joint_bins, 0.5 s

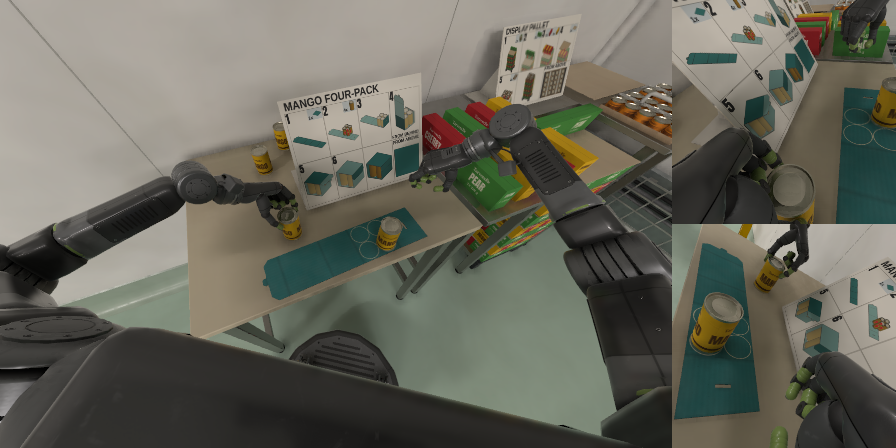R joints 66 29 -53 66 95 -84 -64, 547 -140 93, -1 4 -100, -4 100 4, 17, tips 17 25 106, 17 70 108, 6 44 75, -10 40 66, -21 39 60. L joints 24 69 -33 119 82 -47 24, 397 214 77, -16 -47 -87, -94 33 0, 31, tips 15 -14 124, 15 -77 125, 6 -44 67, -10 -40 60, -21 -40 54. Torso joints 296. Base. Head 12 54. Camera 82 16 554, 55 12 -83, 20 -98 -1

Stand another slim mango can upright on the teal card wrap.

128 128 128 128 128 128 128 46 128 128 128 128 128 128 128 128 128 128 128 128 128 128 128 155 101 120 138 98 99 166 43 129 129 129 128 128 128 128 127 125 127 127 126 127 127 125 128 128 128 128 128 128
